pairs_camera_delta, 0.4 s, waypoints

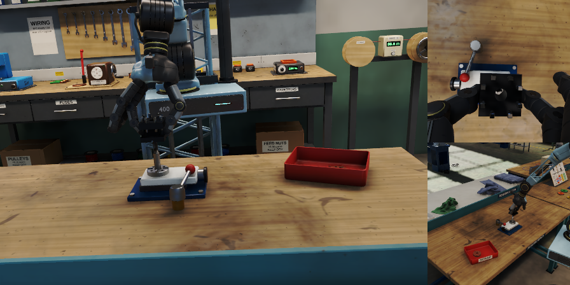R -147 -40 994, -1 100 -7, -100 -1 6, 40, tips 0 -33 175, 30 94 176, 0 30 178, -30 108 170. Base. Camera 410, -6 -95 -29

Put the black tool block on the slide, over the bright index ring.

position x=+0 y=+6 z=+3 rotation rx=+0.1 ry=+0.2 rz=-0.6 grip=-15 thumb thumb_x=+0 thumb_y=+28 thumb_z=-10 index index_x=+0 index_y=+0 index_z=+0 middle middle_x=+0 middle_y=-43 middle_z=-20 ring ring_x=+0 ring_y=+0 ring_z=+0 | base forward=+0 left=+0 turn_left=+0.0
